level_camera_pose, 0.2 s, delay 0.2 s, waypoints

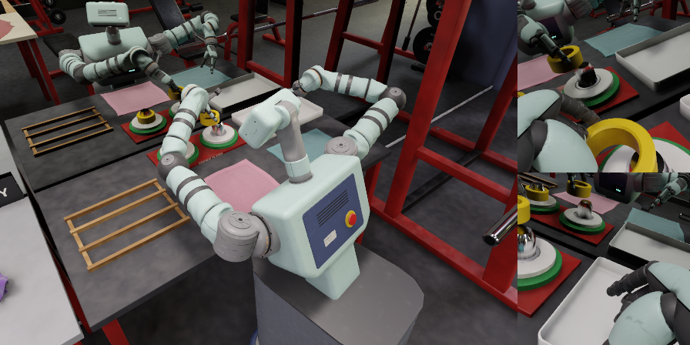R 63 712 1270, -39 87 -30, -61 0 80, 60, tips 12 -10 103, 12 89 104, 5 37 62. L -203 705 1232, 40 87 30, 61 0 -79, 48, tips 12 1 105, 13 -81 106, 5 -37 53. Base. Camera 840, -1 63 78, 100 1 0
R516678567461587470439500580060t500500500i500500500m500500500 L449676558540587530561500421048t500500500i500500500m500500500 B500500500

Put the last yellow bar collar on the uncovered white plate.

R516678567461587470439500579060 L456676562539587530560500420033t501481501i501517501
